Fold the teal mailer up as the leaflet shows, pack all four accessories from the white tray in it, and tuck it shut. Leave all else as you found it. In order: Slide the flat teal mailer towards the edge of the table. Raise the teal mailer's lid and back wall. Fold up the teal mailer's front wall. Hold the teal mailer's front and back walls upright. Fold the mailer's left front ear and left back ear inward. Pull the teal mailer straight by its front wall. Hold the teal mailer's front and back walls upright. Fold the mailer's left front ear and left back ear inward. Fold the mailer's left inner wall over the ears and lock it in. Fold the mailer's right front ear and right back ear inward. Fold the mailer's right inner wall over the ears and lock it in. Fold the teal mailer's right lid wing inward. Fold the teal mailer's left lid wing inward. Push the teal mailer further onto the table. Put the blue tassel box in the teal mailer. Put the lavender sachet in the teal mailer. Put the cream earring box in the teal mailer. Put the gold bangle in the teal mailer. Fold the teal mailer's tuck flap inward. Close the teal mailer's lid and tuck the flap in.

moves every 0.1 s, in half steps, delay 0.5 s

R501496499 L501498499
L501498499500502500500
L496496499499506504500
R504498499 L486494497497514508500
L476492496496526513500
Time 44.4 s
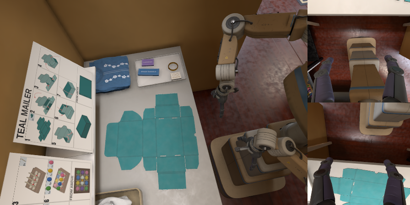C562 R567751370500600500517500401126t500426646i500574647e574657416 L589746300500600500483500599126t500575646i500426647e638707259

L465490496493538516500
L453488496489548520500
L443484497484558524500e467486487
L436478499480568528500e463484483
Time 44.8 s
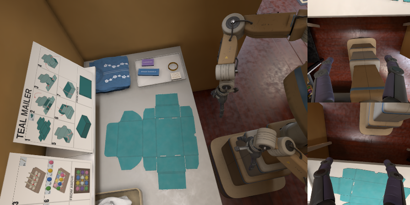C562 R566751370500600500517500401126t500426646i500574647e574657416 L588746300498600499486501599126t500575646i500426647e638706259

L426472500475578531500e462482482
L421468503467588533500e459480482
L419464507460594531500e458476480
L419458510452598531500
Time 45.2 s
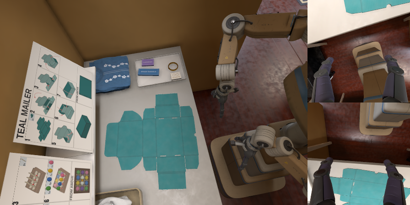C562 R567751370500600500517500401126t500426646i500574647e574657416 L579744299486599495516508598126t500575646i500426647e634705258

L418454514442604532500
L418452517434608532500
L422452518424612531500e453458473
L431456518417612530500e456456473
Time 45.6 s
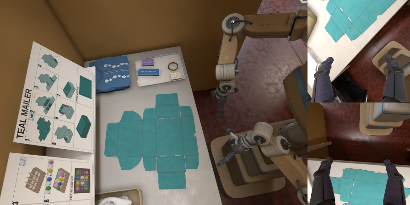C562 R567752370500600500517500401126t500426646i500574647e574657416 L562739300460591491563535569126t500575646i500426647e626701253

L435458517408612530500e458452472
L441462514400610530500e458446472
L448470507395604528500e460444472
L453476499391602527500e462438470
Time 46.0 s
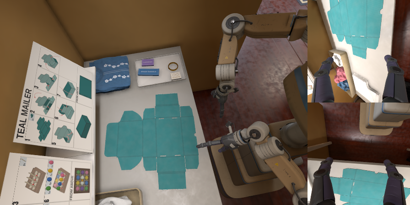C562 R567751370500600500517500401126t500426646i500574647e574657416 L543729303434575494575565488126t500575646i500426647e616694249

L458482486388600524500e466436469
L462488473388594521500e470434470
L468492459390588520500e475434475
L470492448393584517500e477432477
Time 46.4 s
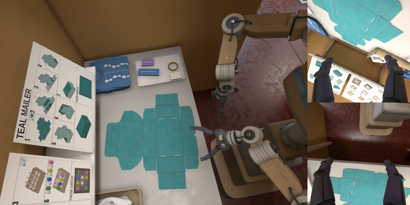C562 R567751370500600500517500401126t500426646i500574647e574657416 L528721307420559507517534408126t500575646i500426647e606683243

L472492432393582514500e482430476
L475492421397578510500e486432477
L479488414404572506500e489434483
L483484407408566501500e493438484
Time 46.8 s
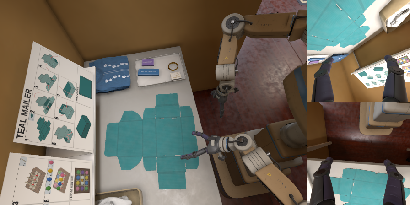C562 R567752370500600500517500401126t500426646i500574647e574657416 L519718304419555518452455425126t500575646i500426647e599670237

L489480407419558499500e496440487
L492476404425554496500e499444484
L496474408434550493500e500450489
L499470411441546491500e500452492
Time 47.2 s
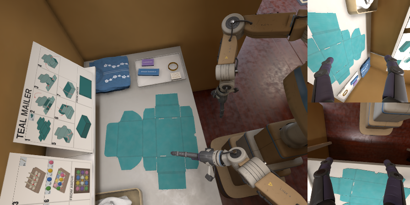C562 R567752370500600500517500401126t500426646i500574647e574657416 L513718292424562520437422500126t500575646i500426647e595656231

L503470418448538490500e506458494
L507470428456532490500
L507472434463528489500
L509476446472522491500
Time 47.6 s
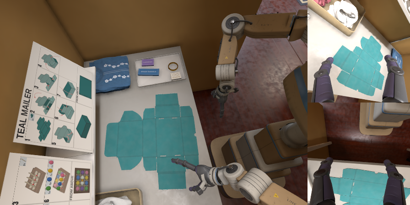C562 R567751370500600500517500401126t500426646i500574647e574657417 L510714270432573510457450575126t500575646i500426647e595642227

L509478458476518493500
L507484470483512494500
L504488482490508496500
hold
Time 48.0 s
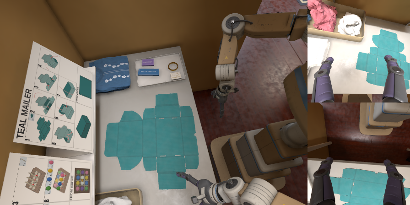C562 R567751370500600500517500401126t500426646i500574647e574657416 L510708253439579501479483596126t500575646i500426647e596633224

L504496499
hold
hold
hold
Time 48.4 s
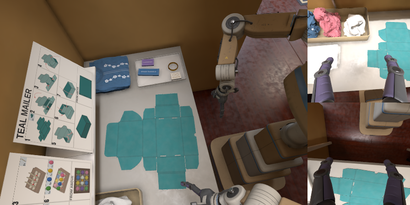C562 R567751370500600500517500401126t500426646i500574647e574657416 L511705244442582495491499600126t500575646i500426647e597627223

hold
hold
L507496499
L507494499
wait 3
R470474487501458507500t500512500i500488500 Lt500488500i500512500
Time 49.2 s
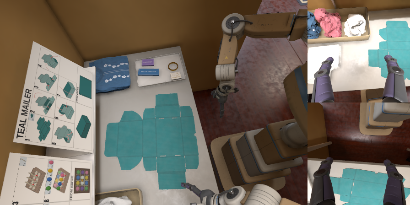C562 R567751370500600500517500401126t500426646i500574647e574657416 L511705244443582495491500600126t500575646i500426647e597627223

R441450475501416513500
R428440467504398516500t500511499i500489499 Lt500489500i500511500
R429442469507398516500t500507499i500490499 Lt500493499i500510499
R431440467510396516500t500506500i500489500 Lt500494500i500511500
R431442470513398516500t500506500i500488500 Lt500495500i500511500
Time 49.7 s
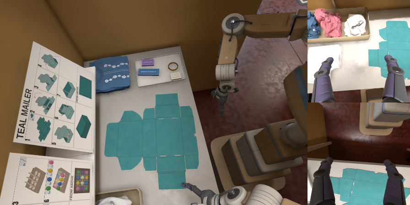C562 R567751370500600500517500401126t500426646i500574647e574657416 L512704244443582495491500600126t500575646i500426647e597626222

R431442470516398516500t500506500i500488500e487448462 L504496499t500494500i500512500
R429442469517398517500t500507500i500488500e490446462 Lt500493500i500512500
R429440469520400517500t500507500i500488500e493450456 L503496500t500492500i500512500
R428438470523398517500t500508500i500488500e496450456 Lt500492500i500512500
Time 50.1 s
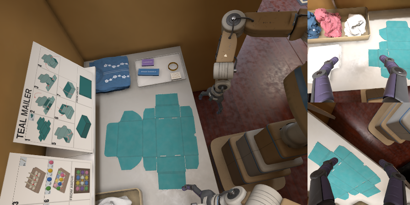C562 R552741364490600499575507434103t500440646i500559647e570648411 L512704244443582495491500600103t500560646i500440647e597626222

R431442470527400518500t500508500i500488500 L503498500t500492500i500512500
R429442469528400520500t500508500i500489500 L504496499t500492500i500512500
R429442469531400520500t500508500i500495500 L504496499t500492500i500505500
R431442470533402518500t500511500i500496500 Lt500489500i500505500
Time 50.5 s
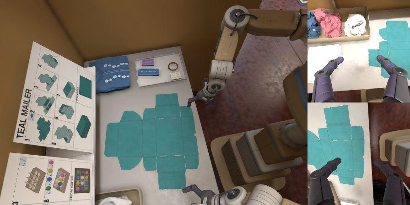C562 R536729358480598498598520504081t500448646i500545647e568637404 L512705244443582495491500600081t500553646i500455647e597627222

R432442472535404518500t500512500 L503496500t500488500
R435446475535412518500t500502500i500494499 Lt500498500i500506499
R462464484524444513500t500510497i500481494 Lt500489497i500519494
R489484494t500504499i500495499 Lt500496499i500505499
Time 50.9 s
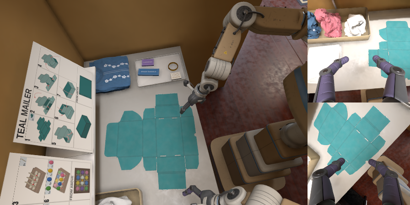C562 R520717351469595498566523572057t500457646i500531647e567627395 L512704244443582495491500600058t500543646i500468647e597626222

Rt500513497i500488496 Lt500488498i500511497
Rt500499502i500511503 Lt500501501i500489503
hold
Rt500495502i500511503
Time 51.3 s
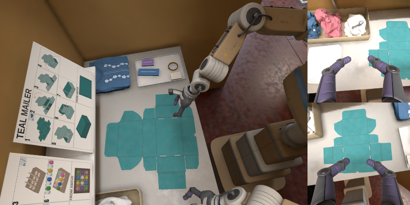C562 R504705345460592497501504600041t500469646i500527647e569620384 L511704243443582495491500600041t500531646i500473647e597626222

R506498503
R507496504
hold
hold
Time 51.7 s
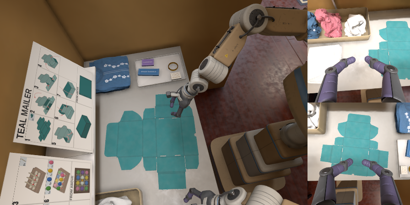C562 R502704344458591497492500600022t500478644i500516644e569619382 L511704243443582495491500600022t500523645i500484644e597626222

R504498501
hold
B501498499
B505489497
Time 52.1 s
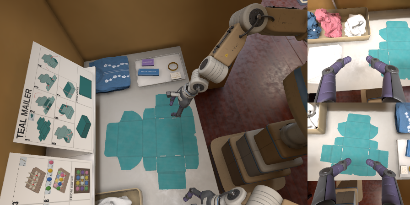C562 R503704344458591497492500600037t500473646i500526647e569619383 L511704243443582495491500600037t500527646i500473647e597626222

B512476494
B518463491
B522454489
B525449487
B525449487
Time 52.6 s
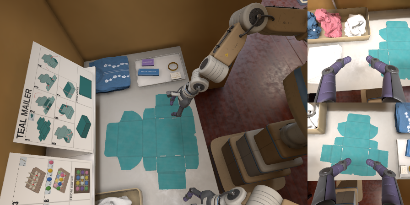C562 R503703344458591497492500600037t500473646i500527647e569619383 L511704244443582495492500600037t500527646i500473647e597626222

B522454488
B517464491
B512475494
hold
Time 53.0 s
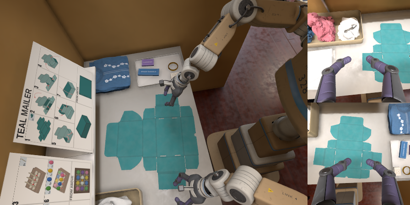C562 R494704361458591498494500600037t500473646i500527647e561619399 L500704260443582497494500600037t500527646i500473647e585627238

hold
hold
hold
hold
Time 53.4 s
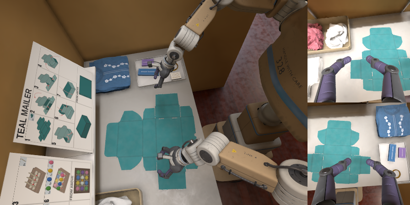C562 R483704385458591499498500600037t500473646i500527647e552618419 L486704284443582498497500600037t500527646i500473647e571626256

hold
hold
hold
hold
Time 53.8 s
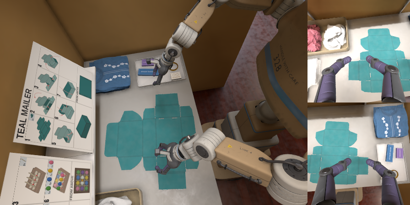C562 R483703387458591499498500600037t500473646i500527647e551618421 L484704285443582499498500600037t500527646i500473647e569626259

hold
hold
R504500501 L504500501
R504510501e497520494 L504510501e497518506
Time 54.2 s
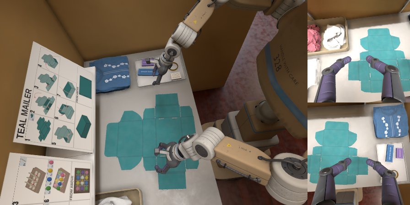C562 R482704388458591499498500600037t500473646i500527647e551619422 L484704286443582499498500600037t500527646i500473647e568626260

R504522501e499536496 L503522500e497532506
R504534501e497548497 L503532500e497546506
R503540500e496552496 L503540500e496550504
R503548503e494556494 L504548501e496554504
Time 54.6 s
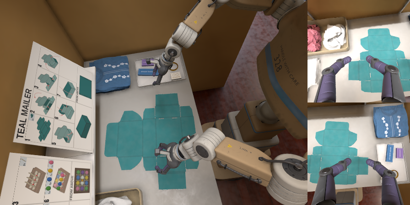C562 R482703387458591499498500600037t500473646i500527647e551619422 L484704286443582499498500600037t500527646i500473647e568626259

R504546501e497552494 L504544501e496552504
R504544501e499552496 L504544501e497550506
R504538501e499550496 L503540500e497548506
R504542501e497554494 L504542501e496552504
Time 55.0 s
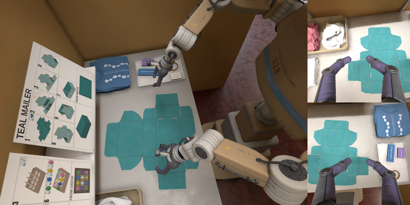C562 R482707387458591499498500600037t500473646i500527647e550624422 L484708286443582499498500600037t500527646i500473647e568632259

R501542501e497554494 L503542500e496552504
R501542501e497552494 L503542500e496550504
R504538501e499548496 L503536500e496546504
R504540501e497550497 L504540501e496548504
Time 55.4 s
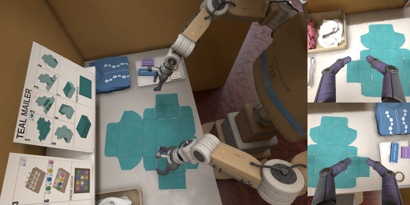C562 R482719387458591499498500600037t500473646i500527647e550634422 L484719286443582499498500600037t500527646i500473647e568642259

R504536501e497546494 L504536501e496544504
R504536501e497546494 L504536501e496544504
R504536501e497546494 L503534500e496544504
R504536501e497546494 L503536500e496544504
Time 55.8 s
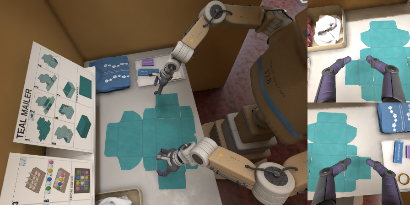C562 R482728387458591499498500600037t500473646i500527647e550644422 L484729286443582499498500600037t500527646i500473647e568652259

R503536500e497546494 L503534500e496544504
R503536500e497548497 L504536501e497546503
R504532501e497546497 L504532501e497544503
R504522501e499538499 L503522500e497538503
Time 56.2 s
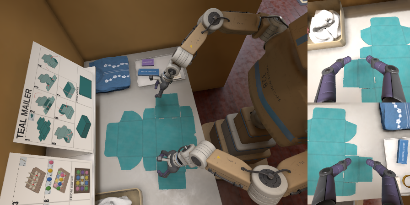C562 R482737387458591499498500600037t500473646i500527647e549653423 L484738286443582499498500600037t500527646i500473647e568661258

R504510501e499524496 L503508500e497522503
hold
hold
hold
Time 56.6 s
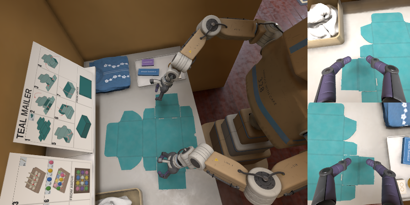C562 R482744387458591499498500600037t500473646i500527647e549662423 L484745286443582499498500600037t500527646i500473647e568669258

hold
R500504503 L500504500
R492534508 L492534492
R483568517 L484568482
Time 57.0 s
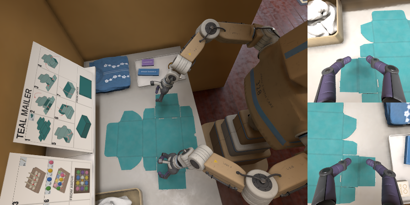C562 R482749387458591499498500600037t500473646i500527647e549667424 L484749286443582499498500600037t500527646i500473647e568674257

R476586521 L477584477
R476584521 L477584475
R479586521 L479584476
R480580520 L480578477499502501500
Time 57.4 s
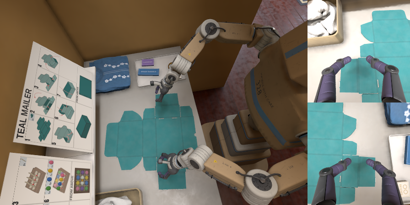C562 R482750387458591499498500600037t500473646i500527647e549667424 L484750286443582499498500600037t500527646i500473647e568674257

R489550514 L489548486
L499514496
hold
hold
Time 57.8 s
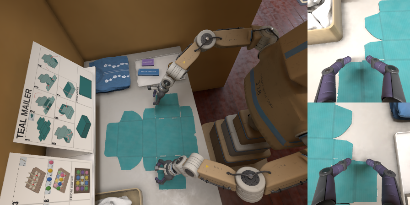C562 R477766391458591499498500600037t500473646i500527647e547679422 L479766281443582499498500600037t500527646i500473647e566685261

hold
hold
R504506501 L506506500
R504514501 L507514501
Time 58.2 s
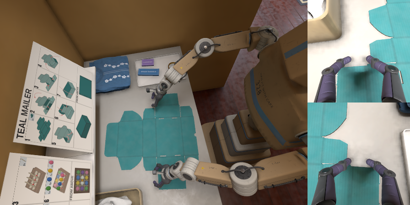C562 R474777394458591499498500600037t500473646i500527647e547688419 L476777278443582499499500600037t500527646i500473647e565694266

R504518501 L507518501
R504516504 L506516503
R504510504 L506508503
L506500500500498500500
L506498500
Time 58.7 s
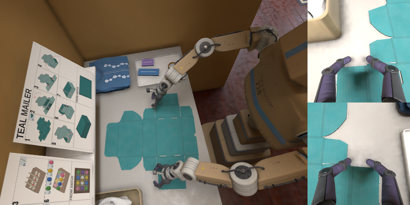C562 R474778394458591499498500600037t500473646i500527647e547689419 L476778278443582499499500600037t500527646i500473647e565695266

hold
hold
R504502501 L506502500
R504506501 L506504500
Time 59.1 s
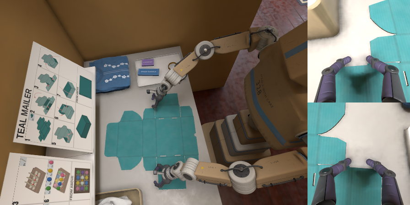C562 R473781394458591499498500600037t500473646i500526646e547692417 L476782278443582499499500600037t500527646i500473647e565698268

hold
Rt500499500i500501501
Lt500501501
hold
R508506500 L507504501
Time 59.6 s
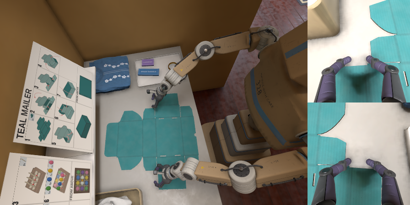C562 R473781394458591499498500600037t500473646i500526646e548692417 L476782278443582498498500600037t500527646i500473646e565698268

R521504501500498500500 L525504506
R537502500500496497500 L547502510500498497500
R552502504500496494500i500502501 L565500511501496493500
R558502507499496493500 L574500511500496486500
R559502511500496492500 L576500511500496483500
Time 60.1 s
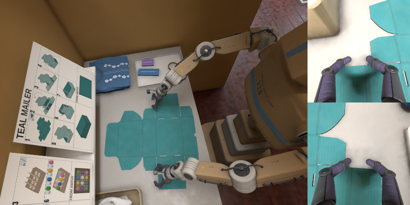C562 R473781394457590499498500600037t500473646i500526646e548692417 L476782278443582499498500600037t500527646i500473646e565698269

R559502511500494489500t500500501 L576500511500496483500t500502500
R557502511500494489500 L575500510500496483500
R558502510500494489500 L576500509500494480500
R558502510501496490500 L575500510501494482500
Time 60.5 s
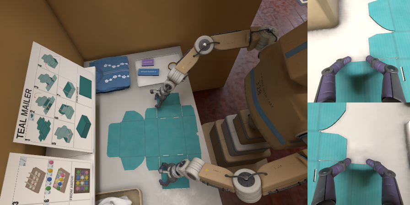C562 R480781394458591499496500600038t500472646i500526647e547689423 L485782280444583498496500600037t500527646i500473646e567695261

R557502511501496490500e504504527 L574500511501496482500
R557502511501494490500e506500528 L574502511501496482500i500500501
R555504510501494490500t500499500 L572502510501494482500t500500501
R547504507501496490500 L562502509501496482500
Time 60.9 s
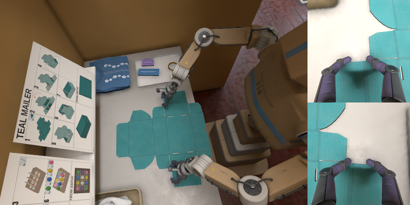C562 R491781396464593497492500600038t500473646i500527647e547685431 L500781282454589497492500600038t500528646i500473646e569691254

R535502507501498490500 L545502506501496482500
R521502504 L525502503501498487500
L513502501t500500499
R507504501500498497500 Li500499500
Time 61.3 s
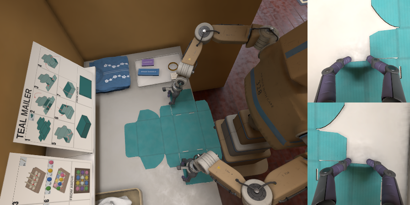C562 R502781398469595496488500599038t500473647i500527647e548683438 L515781285465594496489500599038t500528646i500474646e570688251

hold
Li500498500
R504500501t500500499 L503500500
R500482500 L499486499
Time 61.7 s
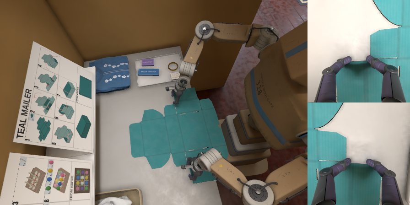C562 R507781399473596497487500599038t500472646i500527647e549682440 L523781286474596497487500599037t500528647i500474647e570688251

R493462499500502500500 L496472499
R486458497497506500500i500500499 L494470500
R483468497492512500500t500500501 L499476501i500501500
R480478497487522501500i500499500 L503486506
R476480496483534500500 L508492511
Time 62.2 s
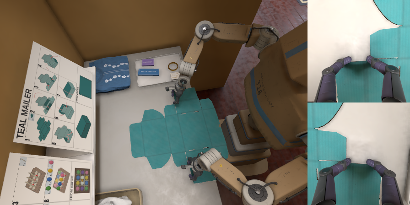C562 R507781399474596496486500599038t500472646i500527647e549682440 L523781286474597496487500599037t500528646i500474646e570688251

R475482494476546499500 L513494521
R473482493467556499500 L517496528
R472484494460568497500 L523496540
R470484493456572493500 L527496544
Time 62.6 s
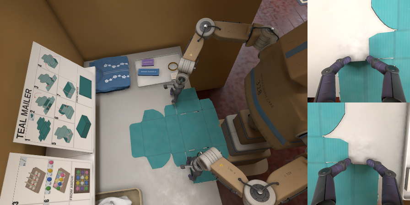C562 R505775398474596495491503600039t500472646i500528646e549679441 L522777286474597497487500599039t500528646i500472647e570685251

R475488491459568490500 L525496540
R480492494465556490500 L523496534500502500500
R483492494467550490500 L520498531
R483492494467550490500 L520498531
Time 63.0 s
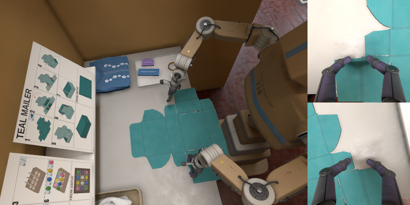C562 R499771397472595489517516597038t500472646i500527647e550680444 L523776289474597497487500599038t500528646i500473647e569684252

R482494493465552487500 L523498534
R482494493463554483500 L524496535
R482494493462554482500 L525496537
R482494493460554480500 L524498535e490492535
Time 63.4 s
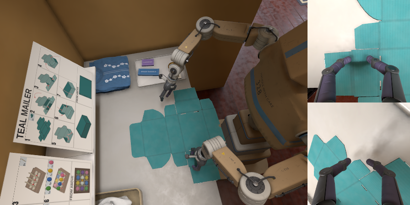C562 R493769395469592475565540565038t500472646i500527647e551686449 L528775298474597497487500599038t500528646i500473647e567685257

R480494492458556477500 L525498540e489482540
R480494492455558472500 L528498542
R479496490452560469500 L530496544
R479494490452558469500 L530496544e493492544
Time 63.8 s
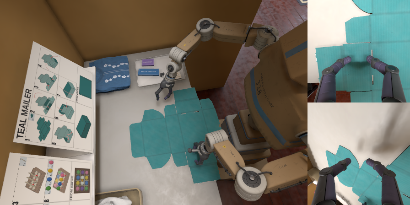C562 R488768393466587464587544524038t500472646i500527647e553691452 L533775305474597497488500599038t500528646i500473647e565685262

R479496490449558463500 L531498545500502500500e494488551
R477496491445560459500 L532498547e496490552
R476498490445560456500 L532498547e497494551
R477498489443558455500 L535498550e501486561
